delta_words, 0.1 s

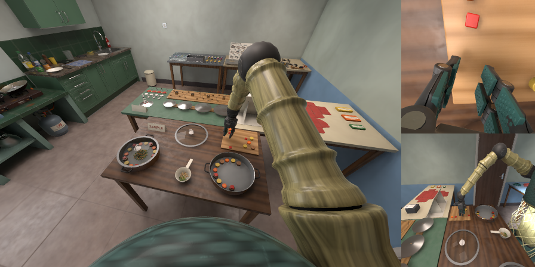R 216 721 748, 0 100 -1, 83 -1 -56, 35. Camera 802, 0 69 72, 100 0 0

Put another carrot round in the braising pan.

R right 17 down 4 away 49 ccw 7
